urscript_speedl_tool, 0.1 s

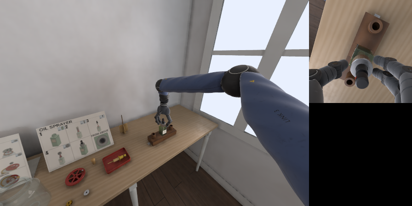R 74 557 728, 0 100 0, -81 0 59, 53, tips 0 -38 176, 15 37 177, -15 37 178. Base. Camera 716, 0 44 90, 100 0 0

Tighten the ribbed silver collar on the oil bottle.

speedl(in_tool([-0.004, 0.002, 0.004, -0.01, -0.01, -2.02]), a=5)
rq_move(166)
set_thumb([0.000, 0.000, 0.000])
set_index([0.000, 0.000, 0.000])
set_middle([0.000, 0.000, 0.000])
set_base([0.000, 0.000, 0.00])
